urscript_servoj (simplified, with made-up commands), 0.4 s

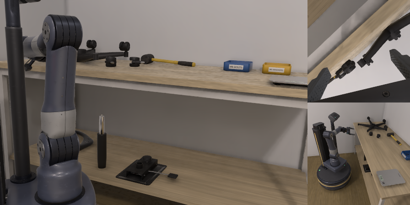R joints -107 -5 99 -71 55 -71, 106 430 835, 57 76 -31, -63 65 43, 110. Torso joints 44. Camera 1 -962 956, 37 91 -21, 93 -37 3
servoj([-1.8745, -0.0835, 1.7306, -1.2404, 0.9602, -1.2325])
rq_move(0)
set_torso([0.044])

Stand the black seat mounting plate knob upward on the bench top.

servoj([-1.8748, -0.0855, 1.7096, -1.2251, 0.9678, -1.2588])
set_torso([0.016])
